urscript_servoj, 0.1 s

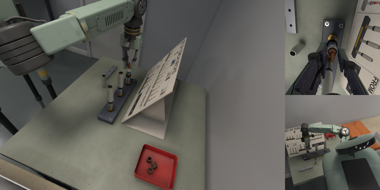R joints 17 115 -80 98 -64 96 156, 612 290 150, 0 0 -100, 95 31 0, 21. Torso joints 618. Base. Camera 899 -192 526, -26 65 -71, 86 49 14
servoj([0.2951, 1.9989, -1.3880, 1.7068, -1.1208, 1.6783, 2.7278])
rq_move(211)
set_torso([0.618])
set_base([0.000, 0.000, 0.0000])

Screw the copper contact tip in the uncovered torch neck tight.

servoj([0.2855, 1.9558, -1.3526, 1.7058, -1.1564, 1.7191, 2.4669])
